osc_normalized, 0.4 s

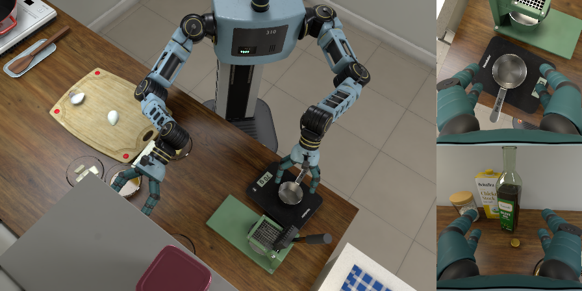R 682 -472 1042, 72 -63 -30, -66 -75 1, 100, tips 19 -58 131, 19 58 131, -19 58 131, -19 -58 131. L 655 28 985, 46 -20 -87, -41 -91 0, 92, tips 19 55 131, 19 -54 131, -19 -54 131, -19 54 131. Camera 1108 -318 2084, -48 10 -87, 13 99 4

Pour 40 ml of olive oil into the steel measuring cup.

[0.015, -0.003, -0.014, 0.005, 0.005, -0.012, -0.79, 0.000, 0.000, 0.000, 0.000, 0.000, 0.000, 0.000, 0.000, 0.000, 0.000, 0.000, 0.000, -0.002, -0.003, 0.001, 0.000, 0.000, 0.000, -0.66, 0.000, 0.000, 0.000, 0.000, 0.000, 0.000, 0.000, 0.000, 0.000, 0.000, 0.000, 0.000]
